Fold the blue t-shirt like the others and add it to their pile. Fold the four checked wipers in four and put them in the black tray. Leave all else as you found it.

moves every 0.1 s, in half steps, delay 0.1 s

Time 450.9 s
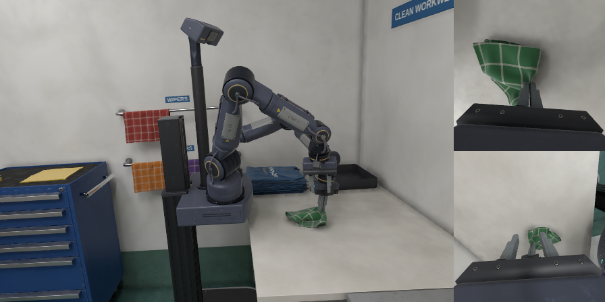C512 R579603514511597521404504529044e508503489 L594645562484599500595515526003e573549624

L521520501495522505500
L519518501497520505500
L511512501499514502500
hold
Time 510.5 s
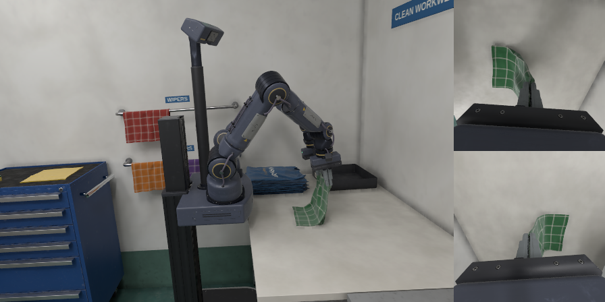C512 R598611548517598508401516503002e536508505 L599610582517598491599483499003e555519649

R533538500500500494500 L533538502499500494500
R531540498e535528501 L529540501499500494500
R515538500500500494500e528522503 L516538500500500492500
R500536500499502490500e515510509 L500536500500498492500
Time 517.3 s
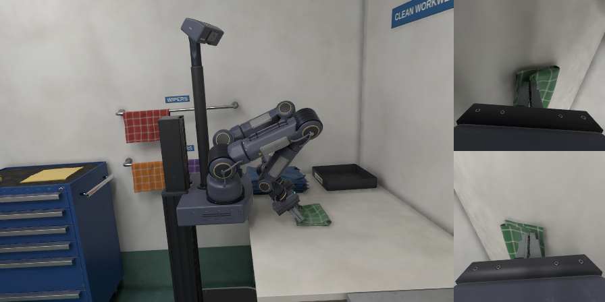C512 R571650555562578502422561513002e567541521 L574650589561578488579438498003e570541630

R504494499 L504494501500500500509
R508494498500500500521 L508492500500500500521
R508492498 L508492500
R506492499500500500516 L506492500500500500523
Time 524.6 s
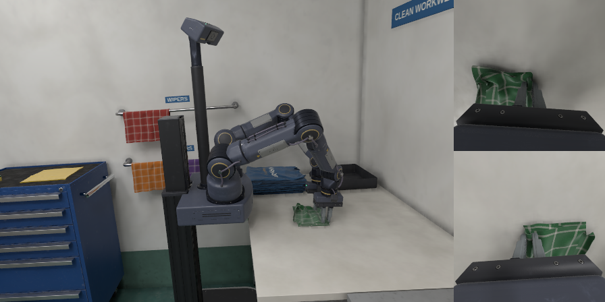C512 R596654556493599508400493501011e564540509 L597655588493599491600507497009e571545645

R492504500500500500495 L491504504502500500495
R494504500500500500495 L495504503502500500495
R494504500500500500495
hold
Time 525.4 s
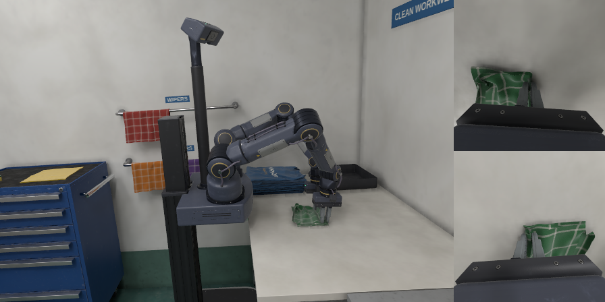C512 R595653556494599509400494501010e563538508 L596653588494599491600506497004e570543645

R485436500500502492500 L484438500500498494500
R488436501500500492500 L490436501500500492500
R496436501499500490500 L496436501499500490500
R502434500501502487500 L502434501501498487490
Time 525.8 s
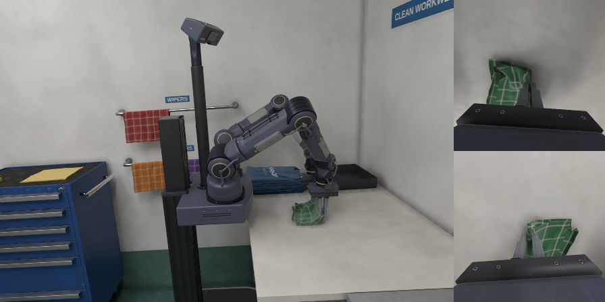C512 R593639555501600509400501502010e556527507 L594640588501600491600499498004e564531646

R504436499500502485500 L504436501500498485500
R506436499500502484500 L506434500500498485500
R508436500498502484500 L506434500500498485500
R508436500498500484500 L509436502500498484500
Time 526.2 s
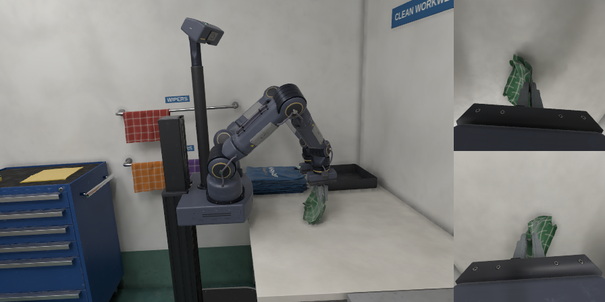C512 R595626555512599509401512503010e547516507 L595626588511599491599489500004e557520647

R512434499500500484500 L513436501501500481500e465464507
R514436498501502481500 L515438500501500479500
R520438499503504479500 L521438501503498479500
R525440500503502479500 L523440500503498479500
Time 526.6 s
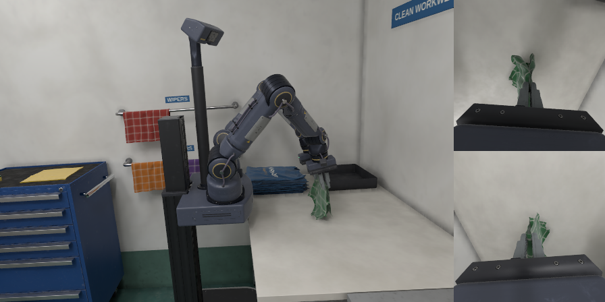C512 R598612555526596509404526505010e538509506 L599612588526596492597474500004e549512648

R529440499501502479500 L529438501503498479500
R533438500500502477500 L533438500502498477500
R537438499502502477500 L537440499500498477500
R534446497501502479500 L535446499501498479500
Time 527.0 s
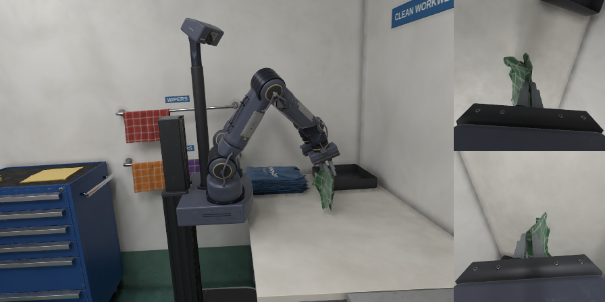C512 R604601555539591510408539506010e532505506 L605601588539592494592461501003e544508647

R522464498501502487500 L523464500
L506486500500500494500
R500498500
hold
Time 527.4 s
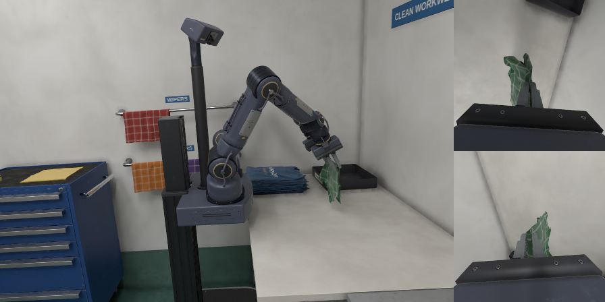C512 R609595555546588510411546507010e529503506 L609595588546588494589454501003e541506647

hold
hold
hold
hold
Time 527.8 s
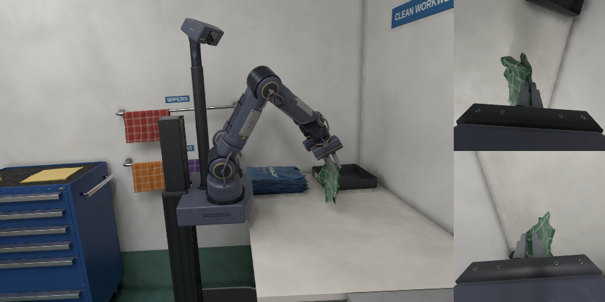C512 R609595555546588510411546507010e529503506 L609595588546588494589454501003e541506647

hold
hold
hold
hold
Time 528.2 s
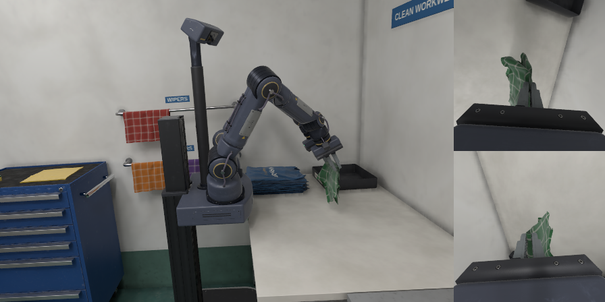C512 R609595555546588510411546507010e529503506 L609595588546588494589454501003e541506647

hold
hold
hold
hold
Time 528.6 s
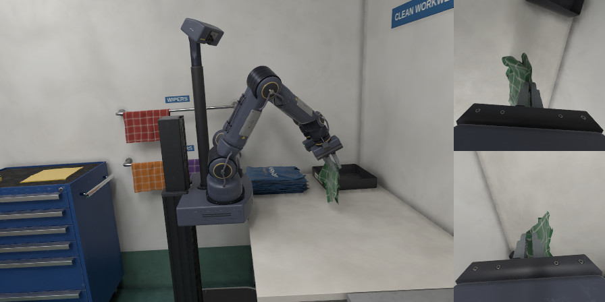C512 R609595555546588510411546507010e529503506 L609595588546588494589454501003e541506647

hold
hold
hold
hold
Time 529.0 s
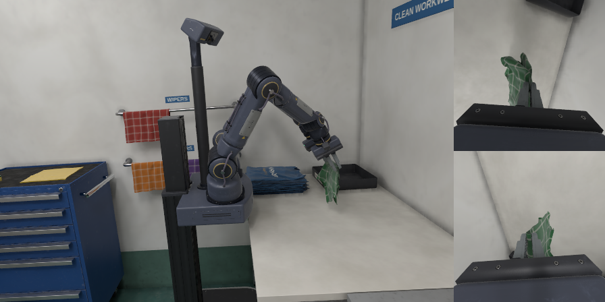C512 R609595555546588510411546507010e529503506 L609595588546588494589454501003e541506647

hold
hold
hold
hold
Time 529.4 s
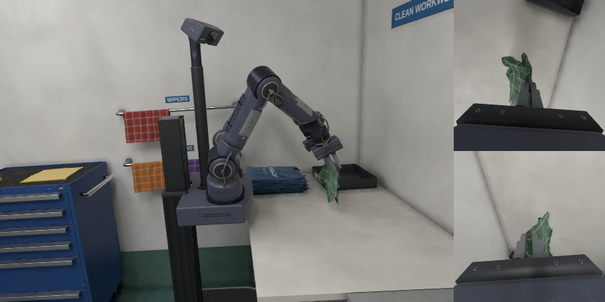C512 R609595555546588510411546507010e529503506 L609595588546588494589454501003e541506647

hold
hold
hold
R497504513511500501500 L500492515511500503500
R499510527520498505500 L499484527520500507500
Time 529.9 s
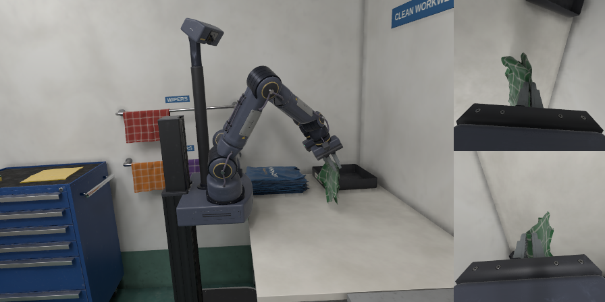C512 R609595555546588511411546508010e529503506 L609595588546589495589454501003e541506647

R501514535524498506500 L499480529525498508500
R501514535524498506500 L499482529526498506500
R497514538526496506500 L500482531526498506500
R497512538526496506500 L499482529525498508500
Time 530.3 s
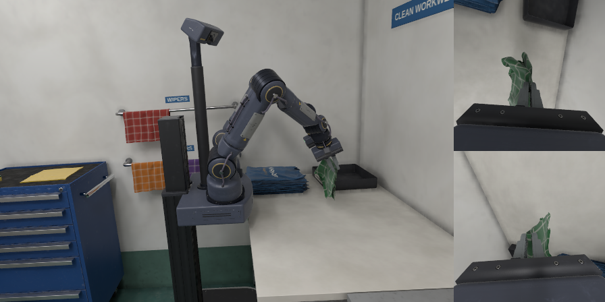C512 R609598563542587527409539514010e534508502 L609591595541590512591460493003e542506644

R499512537524498506500 L497484528525498508500
R500512539524498506500 L497486530526500506500
R498514540524496506500 L497488530526498506500
R496514540524494506500 L497488528526498506500
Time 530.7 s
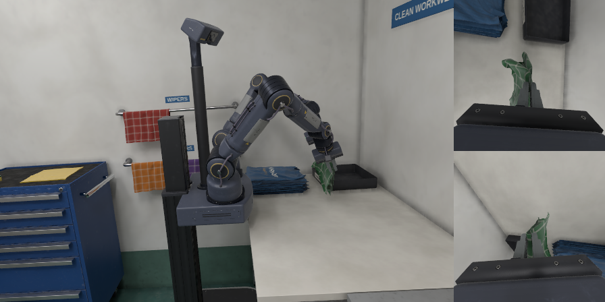C512 R609601571537582543407532518010e540514497 L609588601536589529593467487003e543506640

R496512540526494504500 L499490527526498504500
R496512542526496504500 L497490528526496504500
R496512542524496504500 L496488526524496504500
R498512542526496504500 L496488526524496506500
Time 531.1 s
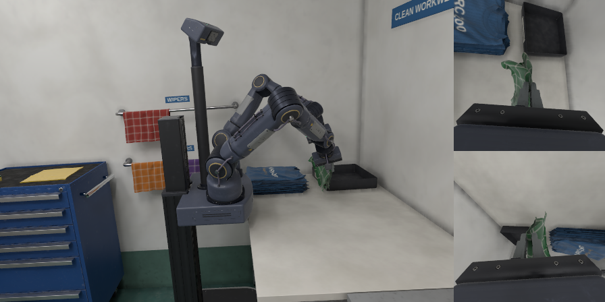C512 R608604579532574559405524520010e546525492 L609586606531583546595473484003e545507635

R496512542526496504500 L496490526526496506500
R496512542526494504500 L496490526526496504500e518514481
R495512547526494504500 L496490526526496504500e516514481
R497510546526496504500 L496492526526496504500
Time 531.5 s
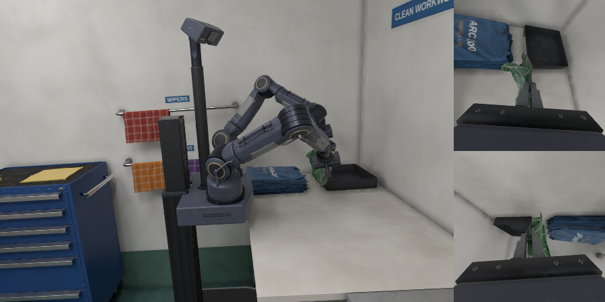C512 R608607588527563573404517521010e553540486 L609584612527574561596480483003e548510631

R497510544526496504500 L496492524526496504500
R496510542523496502500 L495492522524496504500
R498506525515498500500 L497494513515498502500
hold
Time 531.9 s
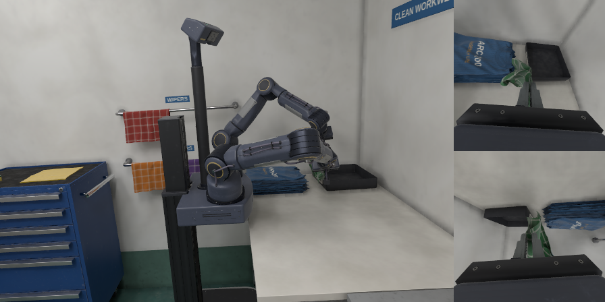C512 R608610597523550584403511520010e557555484 L608583616522563574597486482003e550511627

L497498503
hold
hold
hold
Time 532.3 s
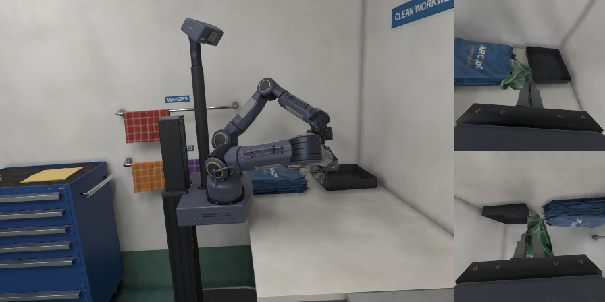C512 R608610598523548584403511521010e557556484 L608583617523562575597486482003e549511627

R497500503
L498498500500500502500
hold
hold
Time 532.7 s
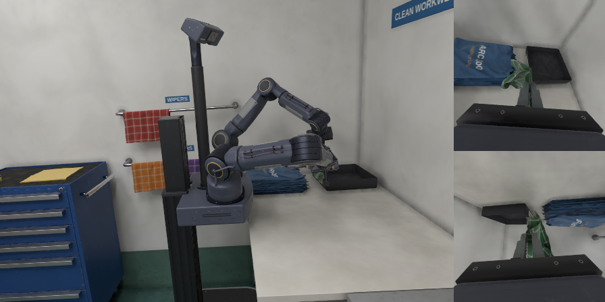C512 R608610598523549584403511521010e557555484 L608583617522562575598487482003e550512626

hold
hold
hold
hold
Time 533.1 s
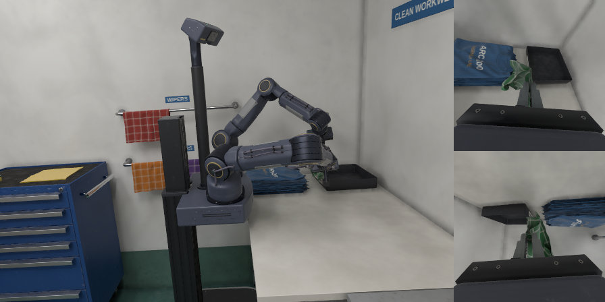C512 R608610598523549584403511521010e557555484 L608583617522562575598487482003e550512626

R499500502
hold
hold
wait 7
R505494511508504500500 L509490502508506500500
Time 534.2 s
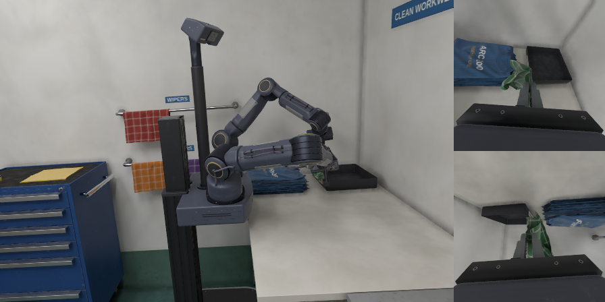C512 R608610598523549584403511521010e558556485 L608583617522562575598487482003e550512626

R512490522519510501500 L521480503518512499500
R517490527525512500500 L527476501525514500500
R519490526525512500500 L525476502525514500500
R521490524523512500500 L525478500523514500500
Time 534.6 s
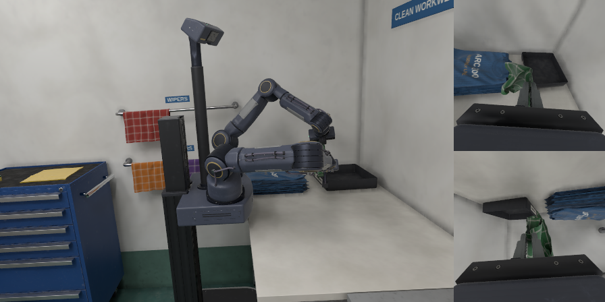C512 R611608602529537588404507528010e559566484 L613579617528552581596490473003e551513622

R521488524522514498500 L525478500523514500500
R522490523524514496500 L523482500524514498500
R522490523523514494500 L522482498523514494500
R526490520523514492500 L524484496523516492500
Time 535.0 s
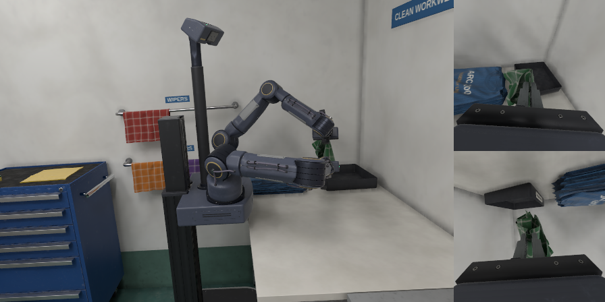C512 R616606607538521590408503538010e560581486 L619575617536538585593495462003e552515617

R528488520522514490500 L524484496523516492500
R530490519520514491500 L523484494523514492500
R530490519520514491500 L523486494521514493500
R532490519522514490500 L523488494521514493500
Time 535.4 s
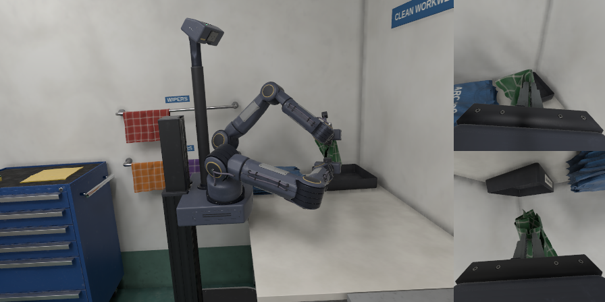C512 R623604611548504588412502548010e559600491 L624572615547521586588498452003e552517613

R531492515520512491500 L519488493521514493500
R519496510513508495500 L511492495513510495500
hold
R498498500500502500500
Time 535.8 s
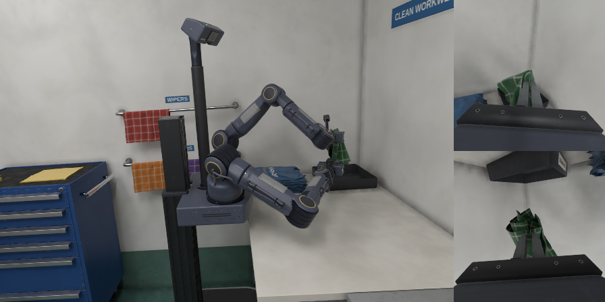C512 R628603614554491584416500554010e556614498 L628571614555509583584500445003e552518611

hold
L498498500
hold
hold
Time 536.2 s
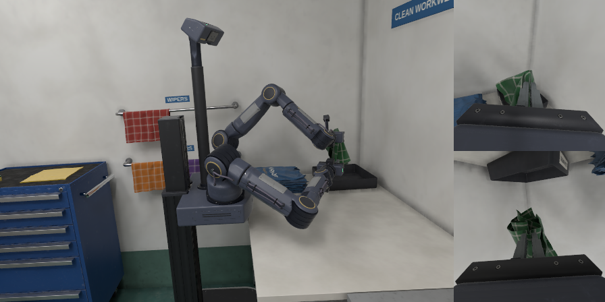C512 R628603614554492584416500554010e556614498 L628571614555509583584500445003e552518611

R498498500
hold
hold
hold
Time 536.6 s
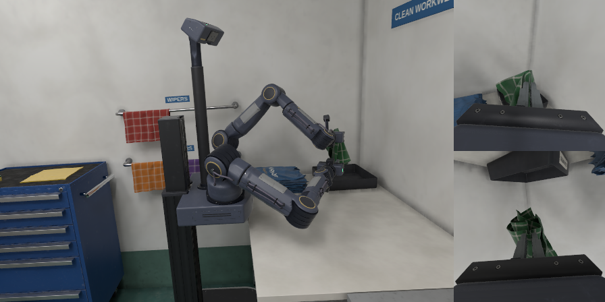C512 R628603614554492584416500554010e556614498 L628571614555509583584500445003e552518611

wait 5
R479506489488494503500 L484506500490494502500
R461514477477488508500 L471516501479488505500
R457516468473486509500 L465520499473486509500e504494522
R457518468472486511500 L465520499471486509500
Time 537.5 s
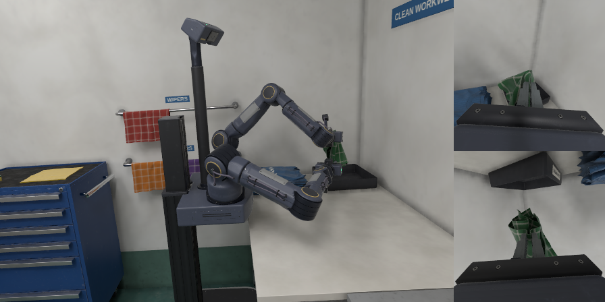C512 R623605610550502587413502550010e558603492 L625573614550519585587497450003e552517612

R456516466472486511500 L464522497471486509500
R456514466471486509500 L464522495473486509500
R458512463471486509500 L463522493473486509500
R457510461471486509500 L461522493471486509500
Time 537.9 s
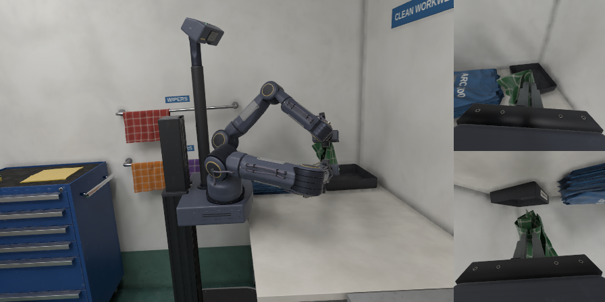C512 R613609601539526588408505539010e558574481 L616579612538542583592494461003e552515617

R459508461473488509500 L463522491471488507500
R462504458470490506500 L462522487470488506500
R463502454470490504500 L461522483470488504500
R464502447470490504500 L460524479470490504500
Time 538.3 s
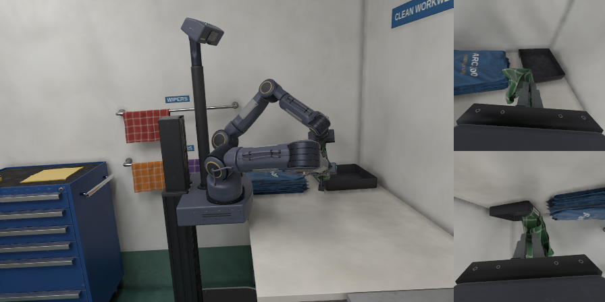C512 R605610592530546584405508530010e553554479 L609583609529560575595490471003e550513622

R465502445470490504500 L461524475470490504500
R466500447470488504500 L460522473470490504500
R466502449470490504500 L460522473470490504500
R466502447468490504500 L458524474470490504500
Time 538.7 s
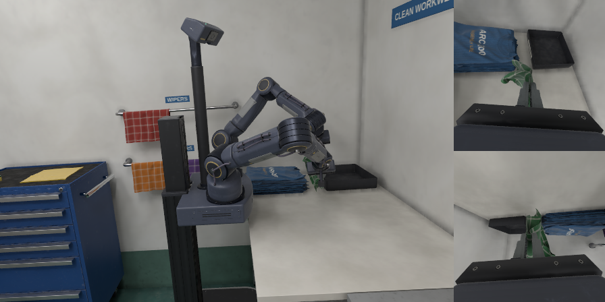C512 R598611580523564573403511521010e546538479 L600589603522576561597487480003e548510627

R465500451468490504500 L458526474470488504500
R464500456470490506500 L459526476468490504500
R461502461470492506500 L457528478469492506500
R458502465468492504500 L456528480468494504500
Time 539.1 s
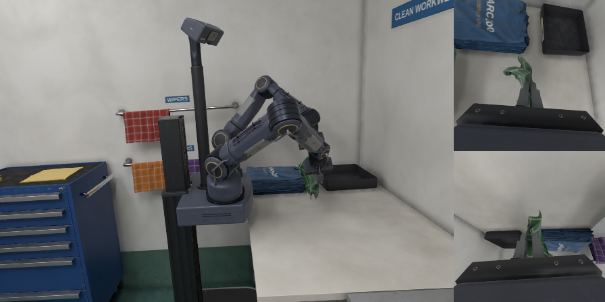C512 R591611570516579559401511512010e539525483 L592595597516588544599487490003e546508632

R457502470468494502500 L454530481468496504500e492494541
R457502470468498502500 L454530483468498504500
R453502471468500504500 L452532483468498504500
R451502471468500504500 L450534482468500502500
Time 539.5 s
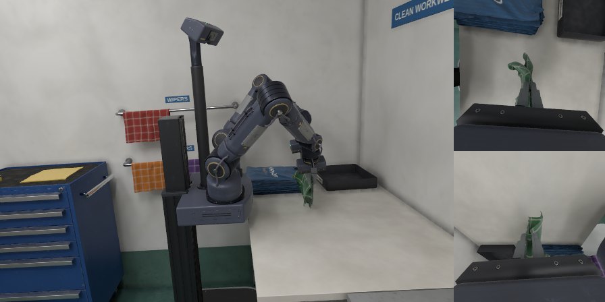C512 R583612564514590541401512507010e535516489 L584601594513596526599488495003e545507639

R448502474468500502500 L450536482468500502500
R446500477468498502500 L448538484468500504500
R449500480469498502500 L449538486468500504500
R452504481470500504500 L451540488470500504500
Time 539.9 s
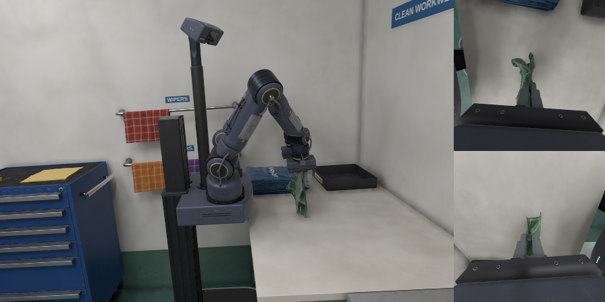C512 R572613558512597519401511504010e529506498 L573609590511599503599489498003e541506646

R471520491481500505500e519504518 L473542492483500504500
R495538497494498508500 L498546499493500506500
R514544498500498508500 L515546500498500509500
R520540499500500506500 L521538501500500508500
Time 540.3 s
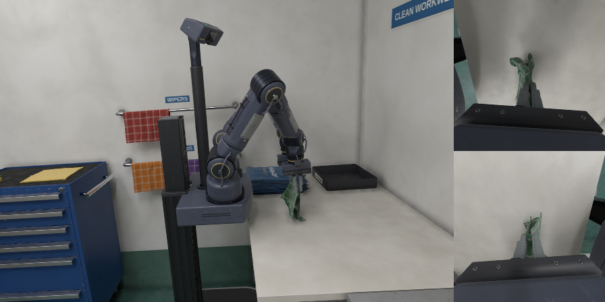C512 R568618556507599508400507502010e532506502 L569619588507599491600492499003e543508649

R527534499500500506500 L527532501501500506500
R533530500501500506500 L533530500501500504500
R539528498501500506500 L539530498500500506500
R541530498500500506500 L541530500500500506500
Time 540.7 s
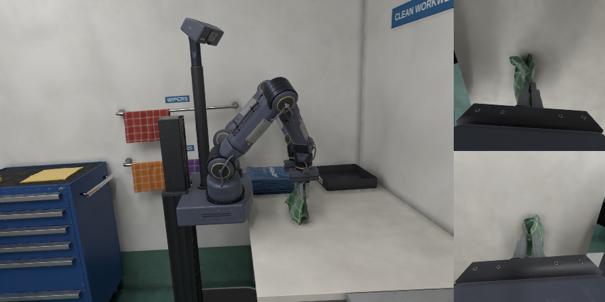C512 R576627556501600509400501502010e544515503 L577627588502600491600498498003e554517648

R537530501500498506500 L537528501500500508500
R535530501500498508500 L535530501501500510500
R533528500501500510500 L533530500501500510500
R533530500501500510500 L533530500501500510500
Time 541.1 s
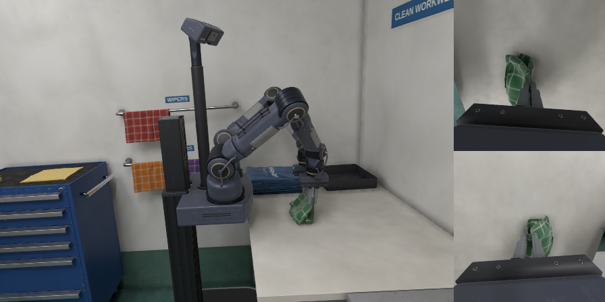C512 R585633556495599509400494501010e552524503 L585634588494599492600506498003e561526648

R533530500501500510500 L533530500501500510500
R532530498499498511500 L533530500501502510500
R532530498499498511500 L533530500499502511500
R533530500501500512500 L533530500499500513500
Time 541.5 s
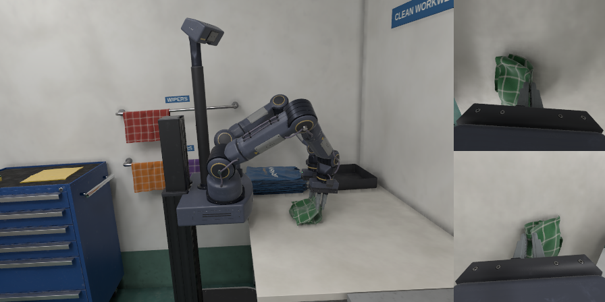C512 R591639556487599508401487500010e558531504 L592640588487599492599513497003e566533647

R533530500501500512500 L533530500502500514500
R533528500499498513500 L533528500501500512500
R533528500499498513500 L533528500501502512500
R531528500501500512500 L531528500501502512500
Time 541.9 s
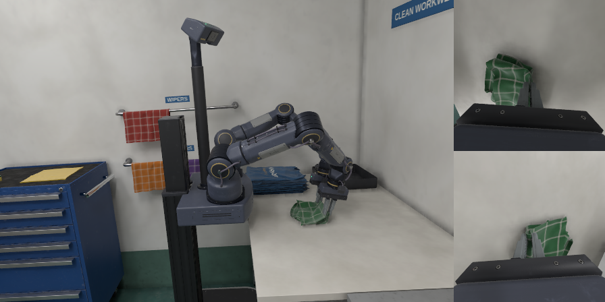C512 R600647555476597509403476500010e566545507 L601647588476597492597524496003e572548643

R518516499500500506500 L516516500500500508500
hold
R496498501
R496500501500500500500 L498498500
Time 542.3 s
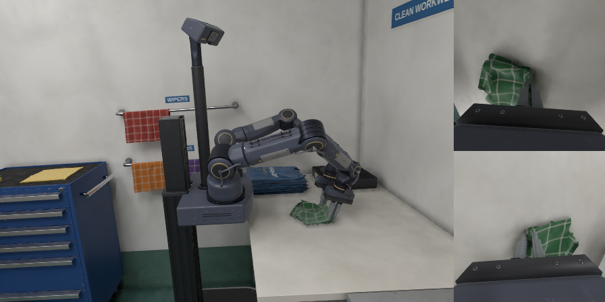C512 R602649555473596508404473500010e568549509 L603649588472596492596527496003e574552642

hold
R498498500500500500510 L498500500500500500510
R494496500 L492498502500500500509
R490496501500500500514 L488496501500500500521
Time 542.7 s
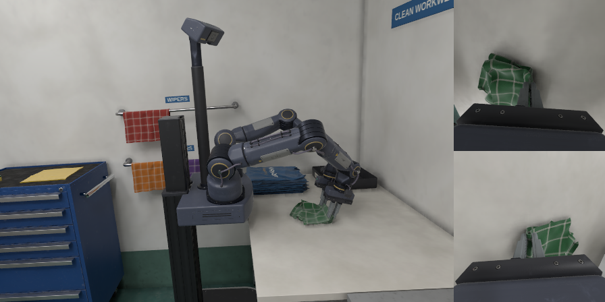C512 R602649555473596508404473500010e568549509 L603649588472596492596527496003e574552642

R487496499 L488496501
R487494499500500500521 L488496501500500500523e500502508
R488494501 L486496502
R488496501 L488496501
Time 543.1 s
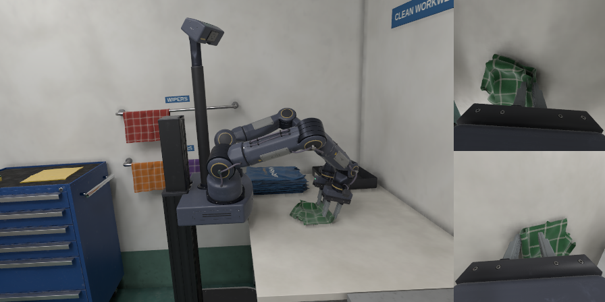C512 R599648555472596508404472499036e567547508 L600649588472596492596527496025e573551643

R492498500 L492496500
hold
hold
R498494500 L500492500
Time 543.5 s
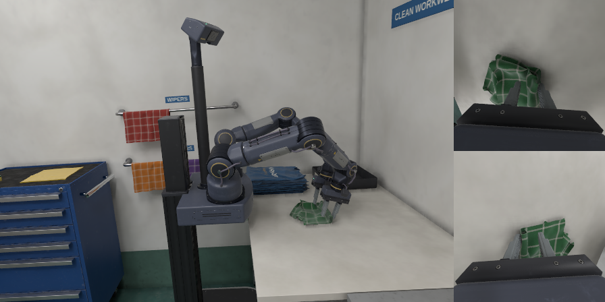C512 R599648555472596508404472500036e567547508 L599649588472596492596527496036e573550644

R504468499 L504466501
R510440498 L511440501
R510438498499506496500 L507442504500494498500
R505454495499512494500e484476486 L502460508501486496500
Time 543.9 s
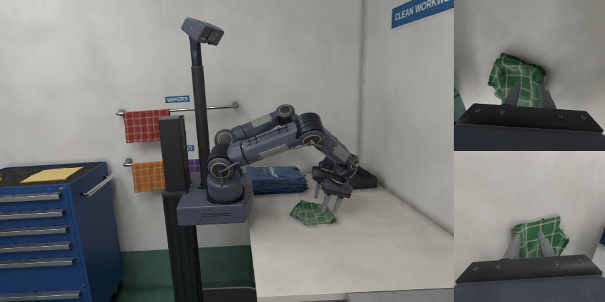C512 R600640555473596509404473500036e565543507 L601640588473596492596527497036e572547644

R501464487498520492500e478472479 L495476512500476494500
R497470482499528490500 L487484516502470493500
R496474478499530488500 L481488521502466491500
R495478472497530488503 L475490523502466491503
